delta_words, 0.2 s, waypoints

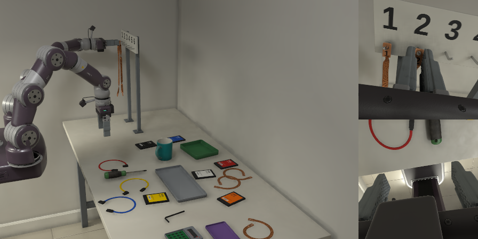R -333 701 1765, 0 100 0, 39 0 -92, 94. L -360 420 2430, 93 0 38, 38 1 -93, 12. Base. Camera 923, 0 34 94, 100 -1 0

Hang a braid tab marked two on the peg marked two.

R right 0 L right 4 down 4 away 2 tipaway 0 close 12 B500500500
